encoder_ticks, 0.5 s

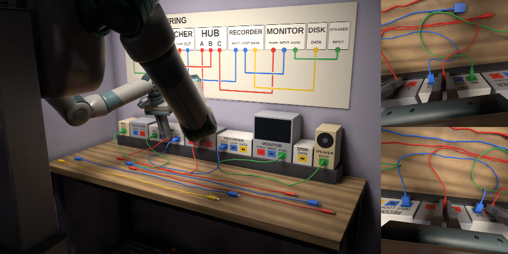R joints 37 5 -33 78 18 -93 38, 706 -87 85, 25 4 -97, 10 99 7, 10. L joints 38 2 -28 73 17 -91 22, 723 71 85, 25 -9 -96, 11 99 -7, 10. Torso joints 923. Base. Camera -599 -724 515, 86 44 -24, 45 -89 -3
2473,2110,1675,2938,2256,985,2476,10,2483,2069,1727,2881,2243,1009,2293,10,923,0,0,2048

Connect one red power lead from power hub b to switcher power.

2471,2112,1675,2945,2253,987,2477,25,2476,2072,1729,2895,2241,1018,2294,25,923,0,0,2048
